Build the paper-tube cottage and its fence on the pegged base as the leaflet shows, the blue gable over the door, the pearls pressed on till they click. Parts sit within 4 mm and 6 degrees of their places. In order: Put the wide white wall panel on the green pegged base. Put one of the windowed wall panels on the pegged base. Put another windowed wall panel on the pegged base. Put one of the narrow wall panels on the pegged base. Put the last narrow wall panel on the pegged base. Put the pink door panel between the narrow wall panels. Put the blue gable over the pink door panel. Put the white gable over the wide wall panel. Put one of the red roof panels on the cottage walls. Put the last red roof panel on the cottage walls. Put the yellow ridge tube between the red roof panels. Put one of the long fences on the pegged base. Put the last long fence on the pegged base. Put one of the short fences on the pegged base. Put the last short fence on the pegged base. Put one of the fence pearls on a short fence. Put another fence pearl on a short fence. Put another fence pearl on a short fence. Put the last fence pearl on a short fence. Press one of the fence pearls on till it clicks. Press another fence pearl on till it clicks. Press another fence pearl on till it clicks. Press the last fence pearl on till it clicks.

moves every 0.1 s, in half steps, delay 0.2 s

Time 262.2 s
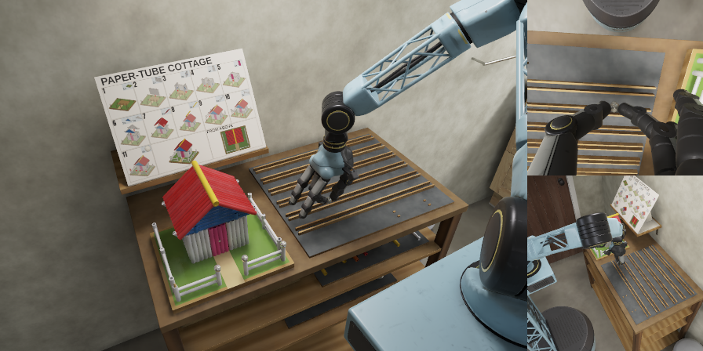C538 R538689461500600502408500460011t500481676i530600674m500515677r470600674e625545439

R417492419e422492513
R411494425e416498515
R409494427e412502515
R410494431e410504513
R408494431e408506511
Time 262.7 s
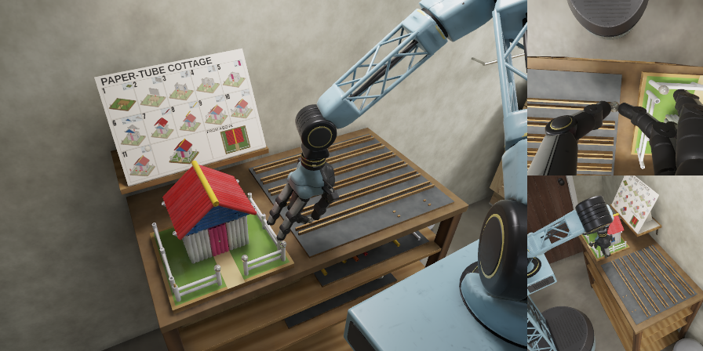C538 R523686440500600501408500460011t500481676i530600674m500515677r470600674e607540440

R406496433e406510509
R404496435e404512505
R404498439e402516503
R402498443e402520499
R400498448e402522495
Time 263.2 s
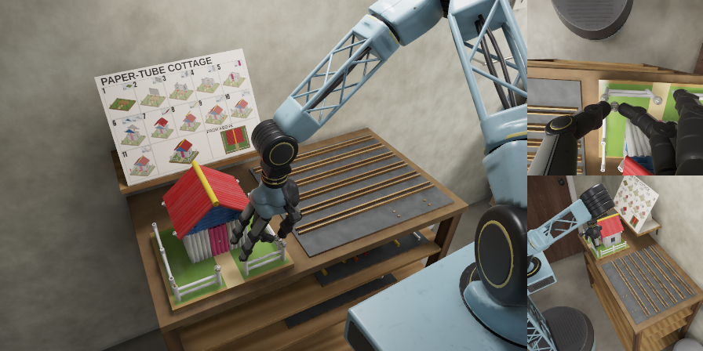C538 R496684422500600501408500460011t500481676i530600674m500515677r470600674e583542442

R398500450e404526493
R396500452e404528491
R392502456e403532487
R393502460e405532483
R393504460e407536481
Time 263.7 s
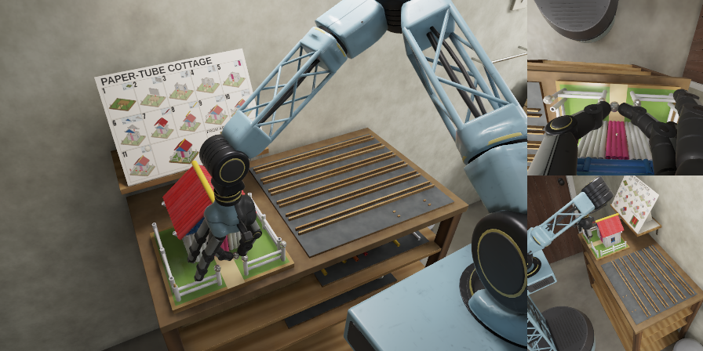C538 R470684408500600501408500460011t500481676i530600674m500515677r470600674e558548441

R397504462e411534477
R401504464e417534475
R419508471e433530478
R447514482e451528486
R476516493
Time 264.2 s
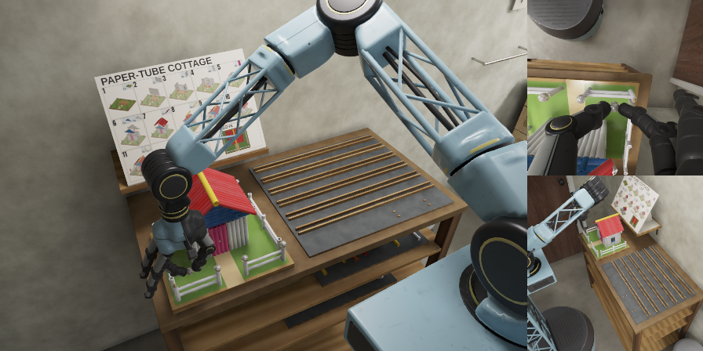C538 R446685399500600501408500460011t500481676i530600674m500515677r470600674e535556436

R492510498
hold
hold
hold
R500502500
